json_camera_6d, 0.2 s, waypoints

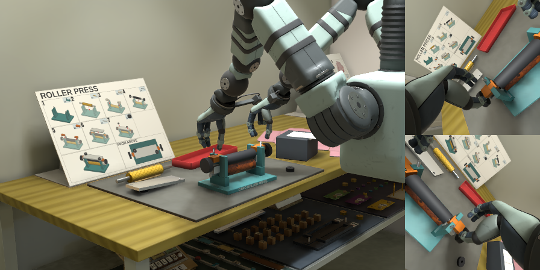R 169 -3 1641, 1 98 21, -71 -14 68, 35, tips 13 16 105, 20 63 105, 5 64 105, -8 34 55. L 28 26 1517, 2 98 21, 67 14 -73, 36, tips 13 -15 105, 20 -64 105, 5 -64 105, -9 -34 56. Base. Camera 493, -2 -98 -22
{"right": {"position": [0.169, -0.003, 1.641], "rotation": [-0.699, 0.160, -0.697, -0.715, -0.142, 0.685], "gripper": 0.035, "thumb": [0.013, 0.016, 0.105], "index": [0.020, 0.063, 0.105], "middle": [0.005, 0.064, 0.105], "ring": [-0.008, 0.034, 0.055]}, "left": {"position": [0.028, 0.026, 1.517], "rotation": [0.742, -0.154, 0.653, 0.670, 0.140, -0.729], "gripper": 0.036, "thumb": [0.013, -0.015, 0.105], "index": [0.020, -0.064, 0.105], "middle": [0.005, -0.064, 0.105], "ring": [-0.009, -0.034, 0.056]}, "base": [0.000, 0.000, 0.000]}

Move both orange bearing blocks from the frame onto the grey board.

{"right": {"position": [0.170, 0.016, 1.646], "rotation": [-0.699, 0.160, -0.697, -0.715, -0.142, 0.685], "gripper": 0.035, "thumb": [0.013, 0.016, 0.105], "index": [0.020, 0.064, 0.105], "middle": [0.005, 0.063, 0.105], "ring": [-0.008, 0.034, 0.055]}, "left": {"position": [0.030, 0.046, 1.522], "rotation": [0.742, -0.154, 0.653, 0.670, 0.140, -0.729], "gripper": 0.036, "thumb": [0.013, -0.014, 0.105], "index": [0.020, -0.064, 0.105], "middle": [0.005, -0.064, 0.105], "ring": [-0.009, -0.034, 0.055]}, "base": [0.000, 0.000, 0.000]}
